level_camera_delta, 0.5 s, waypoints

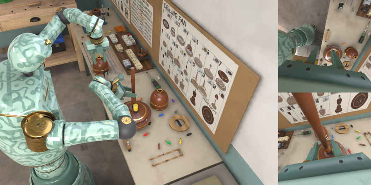R -43 883 913, 73 57 36, 45 0 -90, 40. L -213 761 1031, -2 100 2, 94 1 35, 42. Base. Camera 1103, 0 70 72, 100 1 0

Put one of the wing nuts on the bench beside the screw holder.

R437456449487510511500 L500500500499499499500 B500500500
